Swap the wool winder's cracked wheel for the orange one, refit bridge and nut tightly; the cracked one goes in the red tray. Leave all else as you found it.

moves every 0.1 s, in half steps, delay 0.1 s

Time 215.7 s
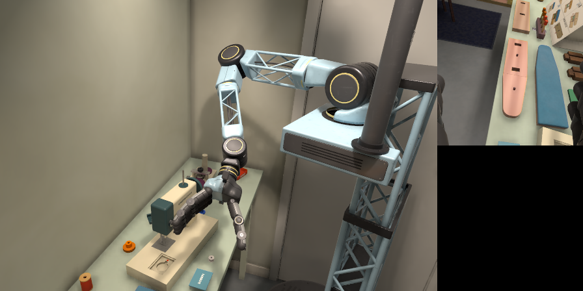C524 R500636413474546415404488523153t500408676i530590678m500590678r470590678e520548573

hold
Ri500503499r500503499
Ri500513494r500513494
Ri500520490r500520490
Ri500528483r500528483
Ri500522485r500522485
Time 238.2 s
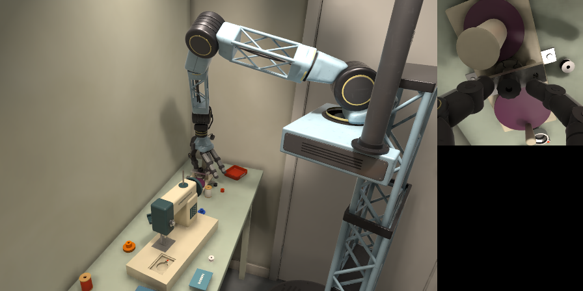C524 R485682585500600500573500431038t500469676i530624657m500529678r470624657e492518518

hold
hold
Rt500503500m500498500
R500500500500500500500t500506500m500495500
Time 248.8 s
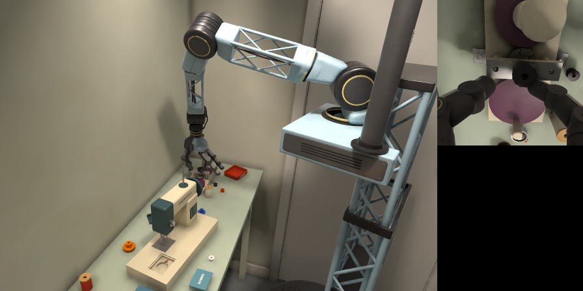C524 R480681583501600500595499470039t500470675i530624657m500532678r470625657e491518516

R500500540m500496500e503512523
R495500534m500495499e503510520
R531500511m500493498e509492523
R566500490m500491498e514470523
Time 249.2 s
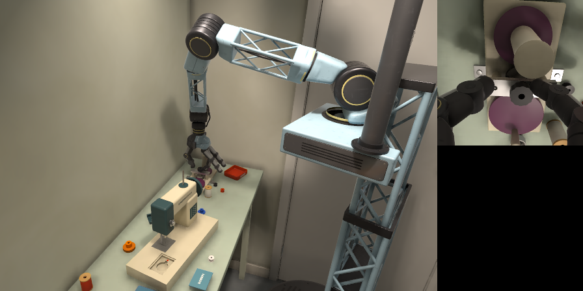C524 R482681590500600500595500470043t500469676i530624657m500534679r470625657e492520520

R551498477m500496499e510470507
R501498476m500501500e498490487
R476502468m500502501e491500472
R480500458e491496466
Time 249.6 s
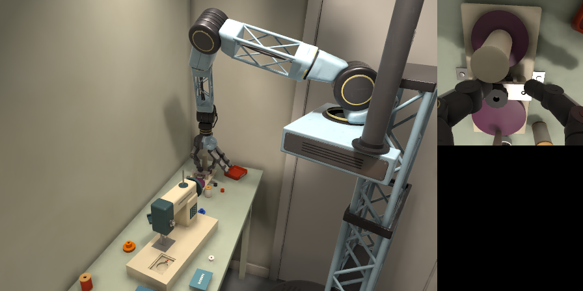C524 R489681587500600500595500469039t500466676i530624657m500528677r470625657e493516521

R501500456t500503500
R510500462t500504499
R493500482t500505499
R470500504t500506499
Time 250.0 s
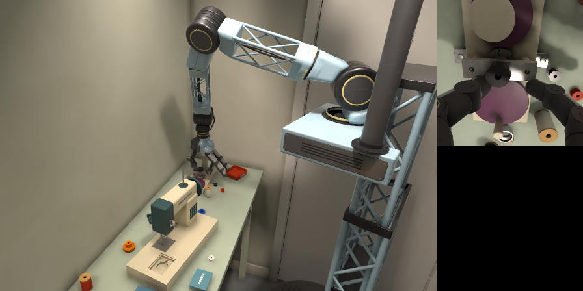C524 R488681580500600500595500470041t500465677i530624657m500529678r470625657e493514517

R475500528t500505499
R496500538t500501500
R509500531t500499500
R506500514
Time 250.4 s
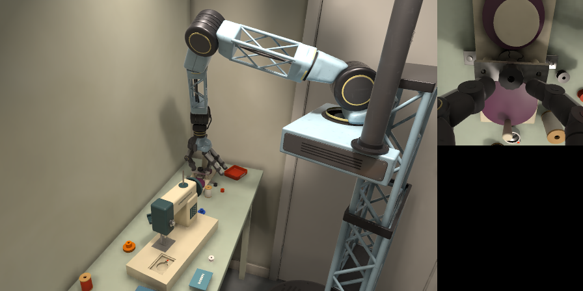C524 R484681584500600500595500470036t500470676i530624657m500529678r470625657e492516518

hold
hold
hold
R496500484
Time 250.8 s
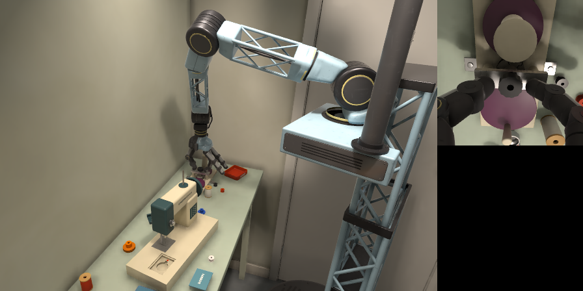C524 R485681585500600500595500470037t500469676i530624657m500529678r470625657e493517519

R488500472
R472500478
R463500498
R482500513e494516494
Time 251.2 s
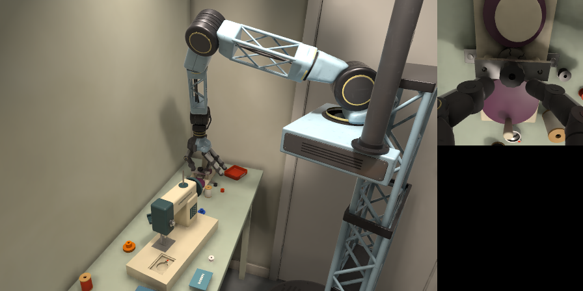C524 R483681582500600500595500470037t500469676i530624657m500529678r470625657e492516516

R511500520
R523498528
R519500538m500498499
R500500540m500497499
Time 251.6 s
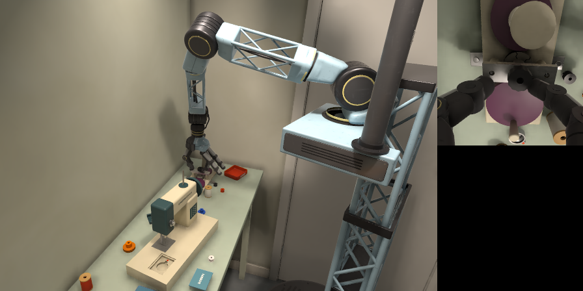C524 R482681585500600500595500469040t500469676i530624657m500532679r470625657e492518517

R497500534m500495498
R531498511
R565498488m500493498
R548498477m500497500e509474506
